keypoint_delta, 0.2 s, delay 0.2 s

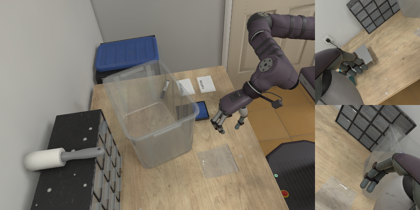R 168 722 578, -9 100 -3, -98 -9 -19, 40, tips 15 14 140, 24 69 141, 6 70 140, -9 32 70, -22 31 62. L 447 570 226, 0 100 0, 100 0 8, 114, tips 15 24 137, 21 -109 141, 4 -109 141, -13 -110 136, -28 -111 118. Camera 897, -9 70 71, 99 13 0

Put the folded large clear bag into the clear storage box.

R485584480537492505527509509t500500500m500500500r500500500l500500500 L500500500
